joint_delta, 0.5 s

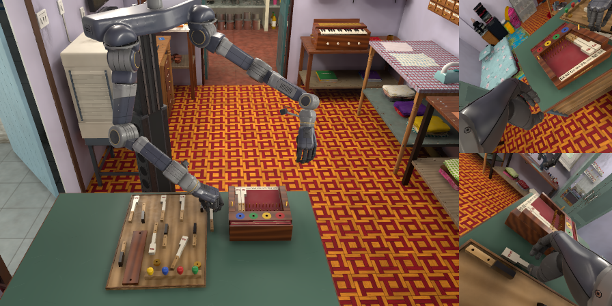R joints 55 19 -60 69 52 -53 -60, 498 -184 874, 5 5 -100, 70 71 7, 17, tips 15 31 124, 23 63 125, 7 63 125, -10 41 66, -21 39 60. L joints 23 63 -62 31 79 -62 -52, 646 198 991, -13 5 -99, -64 76 12, 20, tips 15 -29 124, 21 -64 125, 4 -64 126, -12 -65 122, -28 -67 109. Torso joints 778. Base. Camera 1282 -954 1890, -55 62 -56, 75 67 0

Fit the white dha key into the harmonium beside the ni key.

R472508505456522534481501t500500500i500500500m500500500r500500500l500501500 L500500500499500500500499t500499500i500500500m500499499r500500500l500500500 B500500500
